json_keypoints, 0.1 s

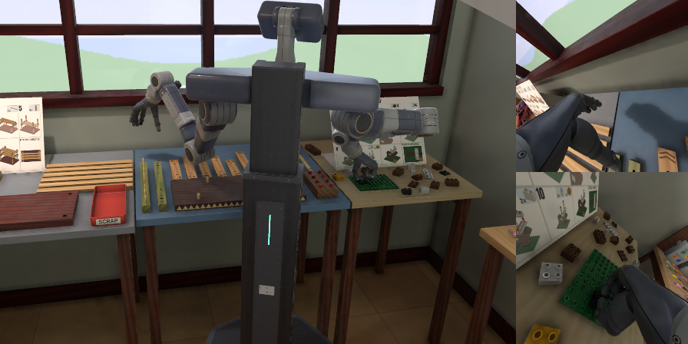R 420 -295 11, 0 -1 -100, 35 -94 0, 0, tips 18 38 105, 19 57 106, 6 43 70, -10 40 62, -21 40 56. L 434 580 166, 0 0 -100, -50 -87 0, 96, tips 15 12 123, 21 -106 124, 4 -106 125, -13 -107 122, -28 -104 102. Base. Camera -1414 -141 804, 91 13 -39, 16 -99 3
{"right": {"points": [420.5, -294.8, 131.1, 416.5, -286.1, 11.1, 423.4, -304.9, 11.1], "thumb": [17.8, 37.8, 104.9], "index": [18.8, 57.1, 105.8], "middle": [6.3, 43.4, 70.3], "ring": [-9.9, 40.1, 62.5], "little": [-20.9, 39.5, 56.3]}, "left": {"points": [434.2, 580.3, 286.3, 405.1, 529.6, 166.5, 463.1, 630.1, 166.1], "thumb": [15.0, 12.0, 123.1], "index": [21.1, -105.7, 124.2], "middle": [4.0, -106.2, 125.3], "ring": [-12.6, -106.9, 121.5], "little": [-28.2, -104.4, 102.2]}, "base": [0.0, 0.0, 0.000]}

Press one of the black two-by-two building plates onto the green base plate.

{"right": {"points": [423.7, -300.9, 146.4, 418.3, -289.2, 26.3, 427.6, -314.2, 26.4], "thumb": [17.7, 32.1, 106.2], "index": [17.8, 61.9, 107.6], "middle": [6.4, 44.4, 72.9], "ring": [-10.0, 40.6, 64.9], "little": [-20.8, 39.5, 57.4]}, "left": {"points": [434.0, 580.4, 286.5, 405.0, 529.7, 166.7, 463.0, 630.2, 166.3]}}
